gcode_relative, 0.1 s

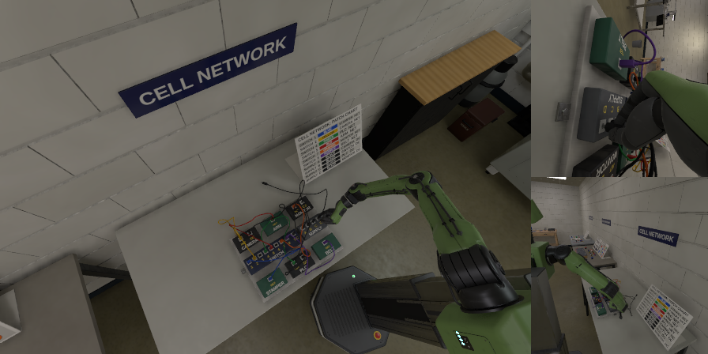R 204 -505 919, 67 -34 -66, 44 90 -1, 0, tips 16 38 124, 16 58 125, 6 45 63, -10 43 57. Base. Camera 584 -256 2116, -13 -40 -91, -96 27 2

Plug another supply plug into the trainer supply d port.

G91 G1 X-0.4 Y-2.6 Z-3.2 A-0.2 B0.1 C-0.8 S0.0
